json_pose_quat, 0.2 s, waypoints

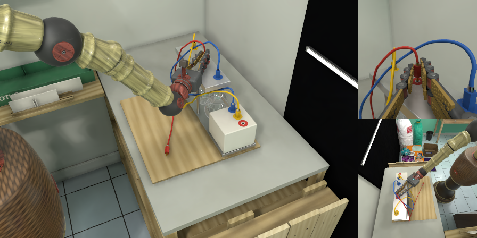R 848 138 1099, 84 54 4, 54 -84 4, 14. Camera 240 -734 1773, 36 64 -68, 85 -53 -6
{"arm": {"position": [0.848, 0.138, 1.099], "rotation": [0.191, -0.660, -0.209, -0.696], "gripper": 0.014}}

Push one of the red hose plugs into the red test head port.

{"arm": {"position": [0.847, 0.138, 1.088], "rotation": [0.191, -0.661, -0.209, -0.695], "gripper": 0.000}}
